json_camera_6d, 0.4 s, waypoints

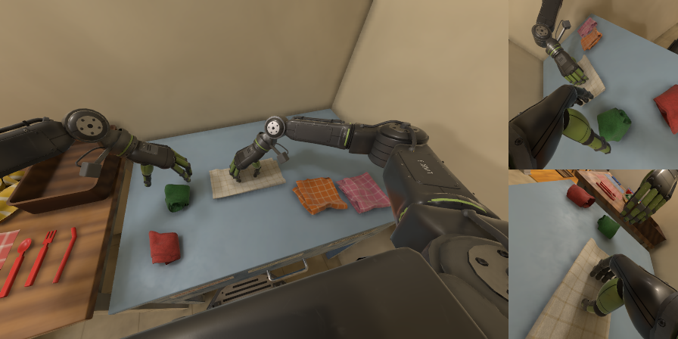R -27 27 656, 0 62 78, -96 22 -18, 48, tips 15 15 124, 21 78 126, 4 79 125, -13 79 122, -28 81 110. L -256 32 523, -9 64 76, -96 14 -23, 96, tips 15 9 124, 21 -102 125, 4 -102 125, -13 -103 121, -28 -102 104. Base. Head -15 52. Camera 1371, 0 -61 -79
{"right": {"position": [-0.027, 0.027, 0.656], "rotation": [0.284, 0.753, -0.594, -0.959, 0.220, -0.179], "gripper": 0.048, "thumb": [0.015, 0.015, 0.124], "index": [0.021, 0.078, 0.126], "middle": [0.004, 0.079, 0.125], "ring": [-0.013, 0.079, 0.122], "little": [-0.028, 0.081, 0.110]}, "left": {"position": [-0.256, 0.032, 0.523], "rotation": [0.260, 0.756, -0.601, -0.961, 0.144, -0.235], "gripper": 0.096, "thumb": [0.015, 0.009, 0.124], "index": [0.021, -0.102, 0.125], "middle": [0.004, -0.102, 0.125], "ring": [-0.013, -0.103, 0.121], "little": [-0.028, -0.102, 0.104]}, "base": [0.000, 0.000, 0.000], "head": [-0.263, 0.909]}

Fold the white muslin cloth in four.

{"right": {"position": [-0.027, 0.029, 0.659], "rotation": [0.279, 0.753, -0.596, -0.960, 0.218, -0.174], "gripper": 0.048, "thumb": [0.015, 0.015, 0.125], "index": [0.021, 0.078, 0.126], "middle": [0.004, 0.079, 0.125], "ring": [-0.013, 0.078, 0.122], "little": [-0.028, 0.080, 0.110]}, "left": {"position": [-0.257, 0.032, 0.523], "rotation": [0.260, 0.756, -0.601, -0.961, 0.145, -0.235], "gripper": 0.095, "thumb": [0.015, 0.008, 0.124], "index": [0.021, -0.102, 0.125], "middle": [0.004, -0.102, 0.125], "ring": [-0.013, -0.103, 0.121], "little": [-0.029, -0.101, 0.104]}, "base": [0.000, 0.000, 0.000], "head": [-0.265, 0.909]}
